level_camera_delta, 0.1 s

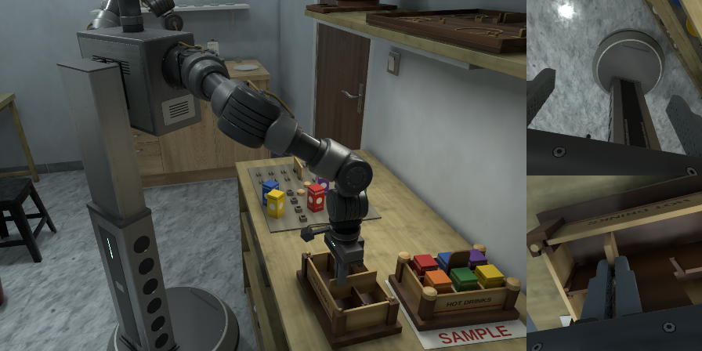R 169 648 718, 0 100 0, -25 0 97, 5. L -349 356 1571, 0 100 0, 76 0 -65, 110. Base. Camera 770, -1 46 89, 100 2 0

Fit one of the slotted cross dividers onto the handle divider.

R500514500500500500495 L500500500 B500500500
